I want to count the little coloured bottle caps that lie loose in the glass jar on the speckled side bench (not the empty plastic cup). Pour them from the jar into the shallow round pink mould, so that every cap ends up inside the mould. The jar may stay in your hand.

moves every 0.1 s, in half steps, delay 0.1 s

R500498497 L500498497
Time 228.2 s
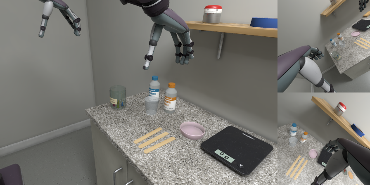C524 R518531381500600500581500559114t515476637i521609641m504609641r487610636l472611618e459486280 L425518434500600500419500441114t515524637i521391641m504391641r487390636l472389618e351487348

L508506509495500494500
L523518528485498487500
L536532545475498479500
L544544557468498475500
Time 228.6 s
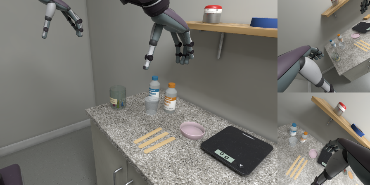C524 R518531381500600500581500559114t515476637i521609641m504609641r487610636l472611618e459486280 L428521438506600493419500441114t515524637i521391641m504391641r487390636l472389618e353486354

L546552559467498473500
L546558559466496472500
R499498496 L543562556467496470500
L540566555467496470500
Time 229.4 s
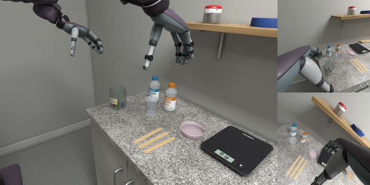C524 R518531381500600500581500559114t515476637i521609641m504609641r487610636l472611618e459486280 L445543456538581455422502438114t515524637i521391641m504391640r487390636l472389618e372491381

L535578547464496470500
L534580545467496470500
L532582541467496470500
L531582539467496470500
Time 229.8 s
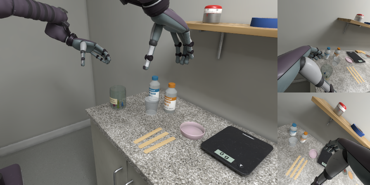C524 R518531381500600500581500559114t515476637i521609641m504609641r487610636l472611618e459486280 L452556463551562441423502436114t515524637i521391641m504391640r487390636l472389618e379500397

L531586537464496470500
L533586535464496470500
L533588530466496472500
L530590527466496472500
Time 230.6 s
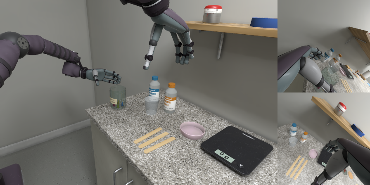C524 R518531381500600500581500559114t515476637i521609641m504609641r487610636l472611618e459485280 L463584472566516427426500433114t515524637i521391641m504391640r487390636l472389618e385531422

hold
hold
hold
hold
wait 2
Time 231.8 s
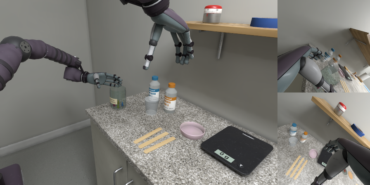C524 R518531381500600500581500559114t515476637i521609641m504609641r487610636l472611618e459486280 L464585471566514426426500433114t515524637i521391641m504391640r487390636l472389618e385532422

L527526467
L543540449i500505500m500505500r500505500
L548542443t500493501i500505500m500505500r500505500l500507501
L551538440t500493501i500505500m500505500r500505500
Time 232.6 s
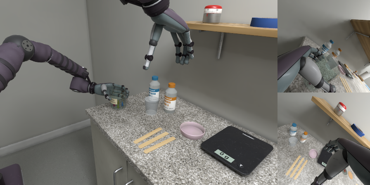C524 R518531381500600500581500559114t515476637i521609641m504609641r487610636l472611618e459486280 L477596456566514426426500433092t515511640i521404641m504404640r488403636l472402621e389530421

L521500470t500495500i500505500m500505500r500505500l500504500
L512498481t500496500i500505500m500505500r500505500l500504500
Lt500495500i500505500m500505500r500505500l500504500
L502498496t500495500i500505500m500505500r500505500l500504500
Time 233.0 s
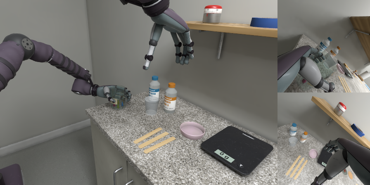C524 R518531381500600500581500559114t515476637i521609641m504609641r487610636l472611618e459486280 L480596452566514426426500433079t515504640i521410641m504410640r488409636l472407621e389529421

Lt500495500i500505500m500505500r500505500l500504500
Lt500496500i500505500m500505500r500505500l500504500
Lt500496500i500505500m500505500r500505500l500499500
Lt500497500i500505500m500505500r500505500
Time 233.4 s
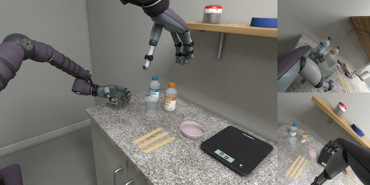C524 R518531381500600500581500559114t515476637i521609641m504609641r487610636l472611618e459486280 L480596452566514426426500433067t515499640i521417641m504416640r488416636l472411621e389529421

Lt500497500i500505500m500505500r500505500
Li500505500m500505500r500505500
Lt500497500i500505500m500505500r500505500l500499500
Lt500503500i500505500m500505500r500505500
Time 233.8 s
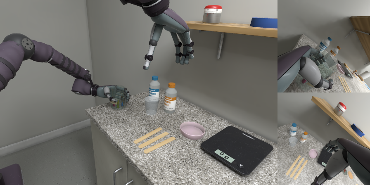C524 R518531381500600500581500559114t515476637i521609641m504609641r487610636l472611618e459486280 L480596452566514426426500433058t515496640i521423641m504422641r488422636l472409621e389529421

Li500505500m500505500r500501500
Li500505500m500505500r500499500l500499500
Li500505500m500505500r500499500
Li501500500m500505500
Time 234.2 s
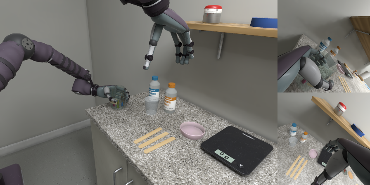C524 R518531381500600500581500559114t515476637i521609641m504609641r487610636l472611618e459486280 L480596452566514426426500433055t515499640i521428641m504429641r488422636l472408621e389529421

Li500499500m500505500l500499500
Lm500505500
Lt500485500i499508499m500503499r500502500
Lt501470497i499516496m500506497r500504499
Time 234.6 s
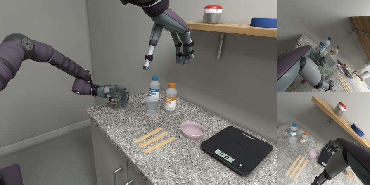C524 R518531381500600500581500559114t515476637i521609641m504609641r487610636l472611618e459485280 L480596452566514426426500433052t515497640i521429641m504432641r488422636l472407621e389529421

L500494497t502460493i499521493m500509495r500505499l500501500
L500476497t502466494i499521493m500511495r500506499
L503452492503500500500t502472495m500511495r500507499
R499498496 L508424479508504500500t502474497l500501500
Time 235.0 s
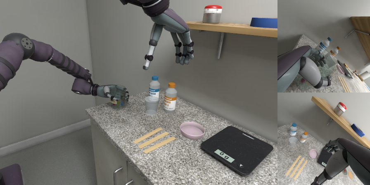C524 R519532381500600500581500559114t515476637i521609641m504609641r487610636l472611618e459486280 L480593452566514427426500433039t515486638i520431639m504433640r487424636l472408621e389527420

L516408464515508502500
L531402445522512504500
L545406428527512505500
L561418416531514504500
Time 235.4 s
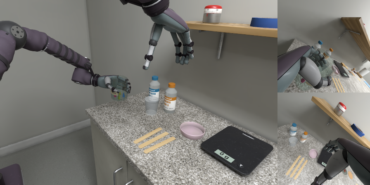C524 R518531381500600500581500559114t515476637i521609641m504609641r487610636l472611618e459485280 L485578444562523425422506437040t515487638i520431639m504433640r487424636l472408621e388515411

L574432410534514504500
L584450409537514504500
L594462410539514504500
L601476418541514503500
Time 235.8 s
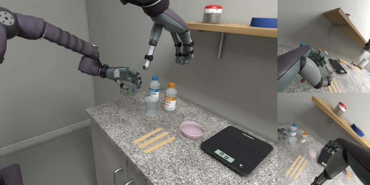C524 R518531381500600500581500559114t515476637i521609641m504609641r487610636l472611618e459486280 L498570429555540427417516447040t515487638i520431639m504433640r487424636l472408621e392507403

L609484424542514502500
L613494434542512502500t502473496i500520495r501507498l500501500
L617502441544512500500
L618510451544512500500
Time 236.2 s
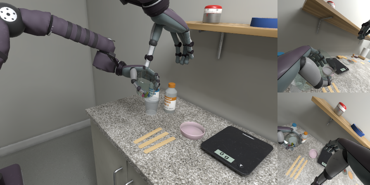C524 R518531381500600500581500559114t515476637i521609641m504609641r487610636l472611618e459486280 L518570417549558435413527459039t515487638i521431639m504433640r488424636l472409621e401506400

L620514463544512498500
L620520474544510498500
L618526481545510496500
L615532492545510496500
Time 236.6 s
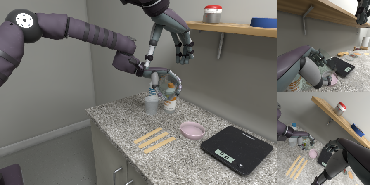C524 R519531381500600500581500559114t515476637i521609641m504609641r487610636l472611618e459485280 L539574413545573449411537475039t516487638i521431639m504433640r488424636l472409621e416511398

L610538499544510495500
L600544508541508495500
L587548512538506495500
L567550514533504494500
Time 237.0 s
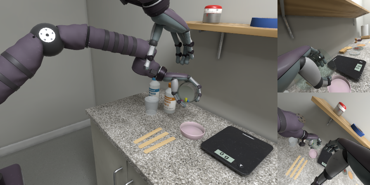C524 R519531381500600500581500559114t515476637i521609641m504609641r487610636l472611618e459485280 L557582414544583465411544490039t516487638i521431639m504433640r488424636l472409621e432521395

L546548512528502496500
L524534511519498497500
L508516503
L501502501
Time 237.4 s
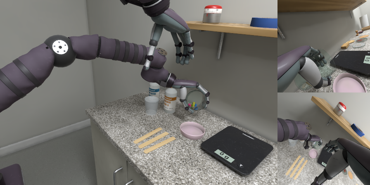C524 R519531381500600500581500559114t515476637i521609641m504609641r487610636l472611618e459485280 L564589416546585475412547496039t516487638i521431639m504433640r488424636l472409621e438527394

hold
hold
hold
hold
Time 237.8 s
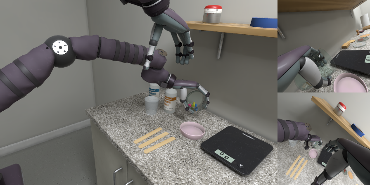C524 R519531381500600500581500559114t515476637i521609641m504609641r487610636l472611618e459485280 L564589416546585476412547496039t516487638i521431639m504433640r488424636l472409621e438527394

L496498498
L494498500
hold
L497496500
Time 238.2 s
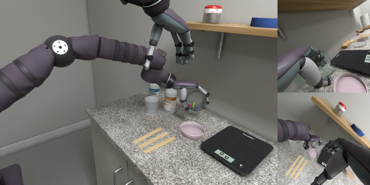C524 R519531381500600500581500559114t515476637i521609641m504609641r487610636l472611618e459485280 L563589417546585476412547496039t516487638i521431639m504433640r488424636l472409621e437527394

Lt501473496i499519496m500511496l500501500
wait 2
L497512500517500498500e503496494
L499526501531500496500
L499534501541500495500
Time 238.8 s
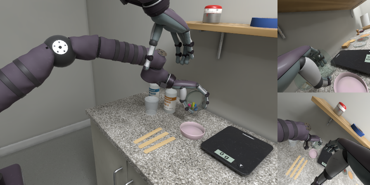C524 R519531381500600500581500559114t515476637i521609641m504609641r487610636l472611618e459485280 L563591417547586480412548498040t516487638i521430639m504433640r488424636l472410621e437526394

L499534501543502493500
L497532503543502493500
L497528503543500493500
L497522503543500493500
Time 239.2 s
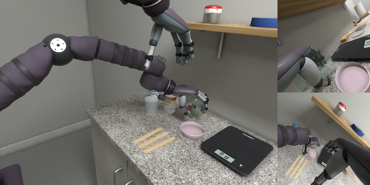C524 R519531381500600500581500559114t515476637i521609641m504609641r487610636l472611618e459485280 L564597419550586501414550512040t516487638i521430639m504433640r488424636l472410621e435526396

L497516503543500493500
L496506498541500495500
L496498493537500496500
L496490490533500497500
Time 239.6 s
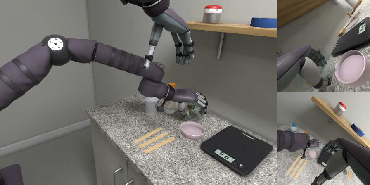C524 R519531381500600500581500559114t515476637i521609641m504609641r487610636l472611618e459485280 L563600421554581523416549524040t516487638i521430639m504433640r488424636l472410621e432527400

L496490490528500496500
L496492490524500497500
L498494491519500497500
L498492491516500496500
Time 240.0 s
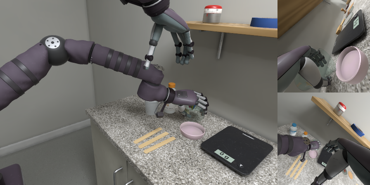C524 R519531381500600500581500559114t515476637i521609641m504609641r487610636l472611618e459485280 L563598420556575536417546532040t516487638i521430639m504433640r488424636l472410621e429529403

L497494494514500498500
L497494494513500499500
L497494494513500499500
L499494493511500498500
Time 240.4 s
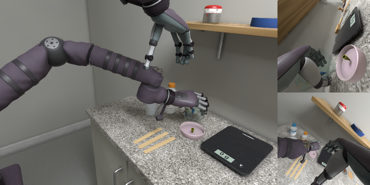C524 R519531381500600500581500559114t515476637i521609641m504609641r487610636l472611618e459485280 L563598419556571542418544536040t516487638i521430639m504433640r488424636l472410621e428530405

L497494494511500498500e497512511
L497496494513500499500m501511495r500508497
L496496493513500499500
L498496491514500498500
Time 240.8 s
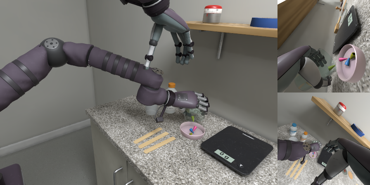C524 R519531381500600500581500559114t515476637i521609641m504609641r487610636l472611618e459485280 L563597419557567547418543539039t516487638i521430639m505433640r488425635l472410621e427531406

L498496491514500498500
L499496493511500498500
L497496497507500499500
hold
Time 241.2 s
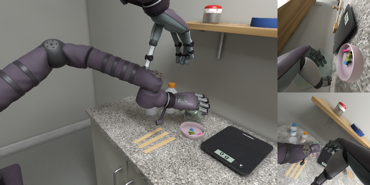C524 R519531381500600500581500559114t515476637i521609641m504609641r487610636l472611618e459485280 L563596418558563552419541542039t516487638i521430639m505434640r488424635l472410621e427532407

hold
L498494504484500504500
L501494510467500506500
L501486513457500507500
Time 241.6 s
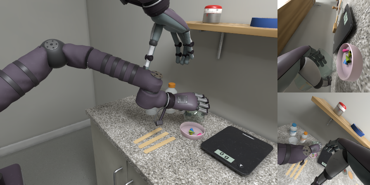C524 R519531381500600500581500559114t515476637i521609641m504609641r487610636l472611618e459485280 L563597419557565549418541540039t516487638i521430639m505434640r488424635l472410621e428530406

L500480511453500505500
L497472508453500505500
L493472504453500505500
L489474497454500507500
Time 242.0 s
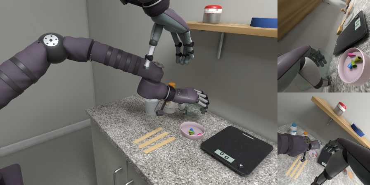C524 R519531381500600500581500559114t515476637i521609641m504609641r487610636l472611618e459485280 L563595420555579529417548528039t516487638i521430639m505434640r488424635l472410621e431523398

L485478492453500508500
L482480487453500508500
L479482484453500508500
L475482479454500507500
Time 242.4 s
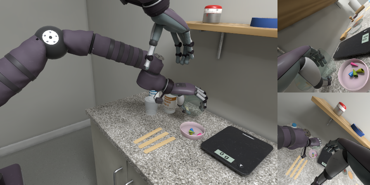C524 R519531381500600500581500559114t515476637i521609641m504609641r487610636l472611618e459485280 L561592417551586505415550514039t516487638i521430639m505434640r488424635l472410621e432520393

L473482476454500507500
L470482473454500507500
L467484470453500508500
L463486469453500508500
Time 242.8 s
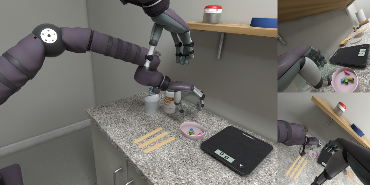C524 R519531381500600500581500559114t515476637i521609641m504609641r487610636l472611618e459485280 L556589412547586481412548500039t516487638i521430639m505434640r488424635l472410621e430518394

L460486469453500508500
L455486468454500507500
L453484464453500505500
L448486461454500507500
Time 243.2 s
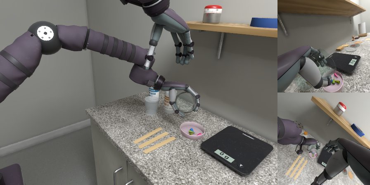C524 R519531381500600500581500559114t515476637i521609641m504609641r487610636l472611618e459485280 L549587405544579457410542486039t516487638i521430639m505434640r488424635l472410621e426517397

L445484458454500507500
L443484452453502508500
L444484454454502507500e470488509
L460490466469502504500
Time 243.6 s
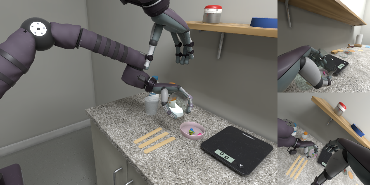C524 R518531381500600500581500559114t515476637i521609641m504609641r487610636l472611618e459485280 L539584397541566436409533476039t516487638i521430639m505434640r488424635l472410621e419514399

L478494482t500473496i499519496l501500500
hold
hold
hold
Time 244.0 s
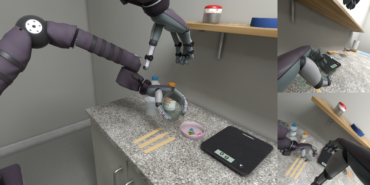C524 R519531381500600500581500559114t515476637i521609641m504609641r487610636l472611618e459485280 L535583394539559430408529473039t515486638i521430639m505434640r487424635l473410621e418514399

hold
hold
L499496499
hold
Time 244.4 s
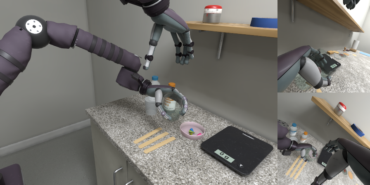C524 R519531381500600500581500559114t515476637i521609641m504609641r487610636l472611618e459485280 L535583394539559430408529473039t515486638i521430639m505434640r487424635l473409621e418514399

hold
Lt502473496r501508498
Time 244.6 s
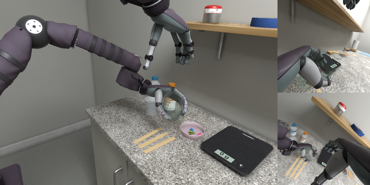C524 R519531381500600500581500559114t515476637i521609641m504609641r487610636l472611618e459485280 L535583394539559430408529473039t515486638i521430639m505434640r487424635l473409621e418514399

hold
hold
hold
hold
hold
hold
hold
hold
Lt503473496l499500500
hold
hold
Li499518497m500510496r500507498l500502500
hold
hold
Li499520495
hold
hold
hold
hold
hold
hold
Lt501473496i499519496r501508497
hold
hold
hold
hold
hold
hold
hold
Lt500473496r501507498l501500500
hold
hold
hold
hold
hold
hold
hold
hold
hold
hold
hold
hold
hold
Lt502473496i499518496r500507498
hold
hold
hold
hold
hold
hold
hold
hold
Li499518497l499500500
hold
hold
hold
Li499519496m500510495l500502500
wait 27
Lt500473497m500510496l501500500
hold
hold
hold
hold
hold
Lt502471496
hold
hold
hold
hold
hold
Lt502472496l499500500
hold
hold
hold
hold
hold
hold
hold
hold
hold
hold
hold
hold
hold
hold
hold
hold
hold
hold
hold
hold
hold
hold
hold
hold
hold
Lt503472496
hold
Ll500503500
hold
Ll500501500
hold
hold
hold
hold
hold
hold
hold
hold
Lt500472496l501501500
done
